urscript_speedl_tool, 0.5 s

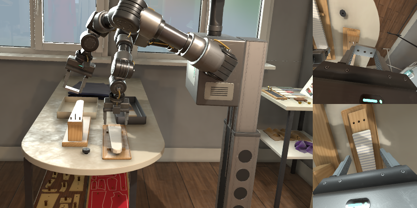R -161 531 1651, -5 94 34, 99 0 14, 86. L -326 342 1496, -33 94 8, -94 -32 -14, 57. Base. Camera 614, 1 25 97, 100 -6 0

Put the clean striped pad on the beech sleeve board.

speedl(in_tool([-0.002, -0.001, 0.081, 0.00, 0.00, -0.01]), a=5) # right
rq_move(65) # right
speedl(in_tool([0.000, 0.000, 0.000, 0.00, 0.00, 0.00]), a=5) # left
rq_move(147) # left
set_base([0.000, 0.000, 0.000])
